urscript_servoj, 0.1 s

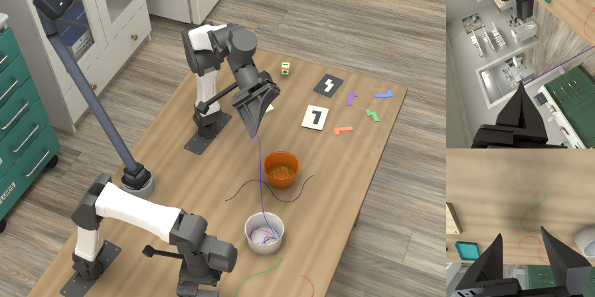R joints 11 17 82 77 90 -11, 376 -244 930, 5 1 -100, -38 93 -1, 75. L joints 31 7 48 52 84 53, 411 27 1257, 76 -58 -30, 15 61 -78, 0. Camera 928 -766 2318, -39 52 -76, 84 54 -7
servoj([0.1994, 0.3041, 1.4315, 1.3509, 1.5698, -0.1868]) # right
rq_move(0) # right
servoj([0.5412, 0.1260, 0.8435, 0.9112, 1.4623, 0.9266]) # left
rq_move(255) # left

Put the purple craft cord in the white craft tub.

servoj([0.5412, 0.1084, 0.8898, 0.9032, 1.4627, 0.9266]) # left
